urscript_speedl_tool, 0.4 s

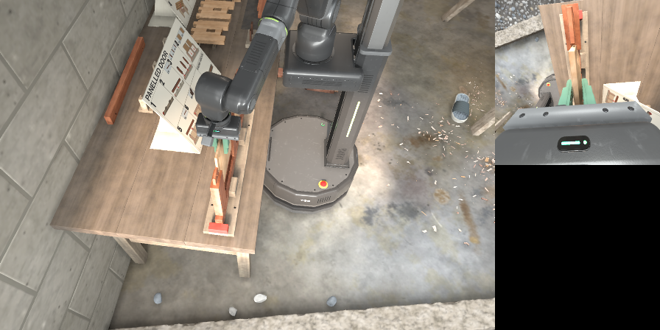R -88 819 599, 0 100 0, -99 0 14, 16. Base. Camera 1849, -1 83 55, 100 2 0

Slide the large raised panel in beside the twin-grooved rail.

speedl(in_tool([0.002, -0.001, 0.108, 0.00, 0.00, 0.00]), a=5)
rq_move(255)
set_base([0.000, 0.000, 0.000])
